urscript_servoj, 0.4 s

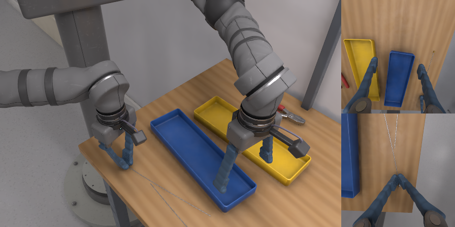R joints 68 20 -86 94 99 -102 75, 509 -20 13, 6 3 -100, 50 -87 0, 0. L joints 67 14 -46 50 93 -127 79, 695 203 93, 0 0 -100, 19 -98 0, 120. Camera 1024 -98 691, -66 26 -71, 39 92 -2
servoj([1.1920, 0.3493, -1.5034, 1.6321, 1.7206, -1.7858, 1.3167]) # right
rq_move(255) # right
servoj([1.1751, 0.2476, -0.8075, 0.8755, 1.6246, -2.2101, 1.3719]) # left
rq_move(7) # left

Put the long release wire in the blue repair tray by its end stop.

servoj([1.1808, 0.4415, -1.5436, 1.8372, 1.7003, -1.7886, 1.4674]) # right
servoj([1.2926, 0.3529, -0.7768, 0.9061, 1.8589, -2.4623, 1.4742]) # left
